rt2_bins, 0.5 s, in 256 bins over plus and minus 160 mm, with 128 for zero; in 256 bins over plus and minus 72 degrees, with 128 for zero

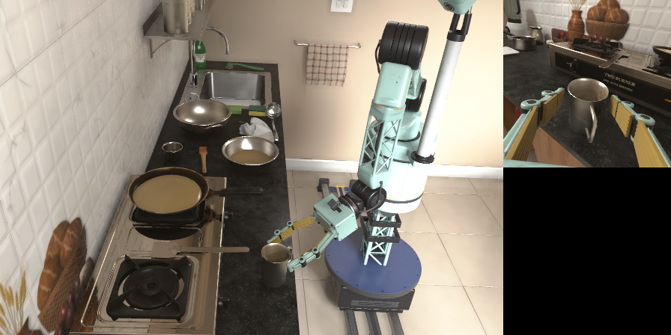R 544 723 99, 80 47 -37, 51 -86 0, 100. Base. Camera 662 1779 1083, 0 -84 -54, -100 -2 4

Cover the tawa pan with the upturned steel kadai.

0 115 60 175 141 127 113 201 128 128 128
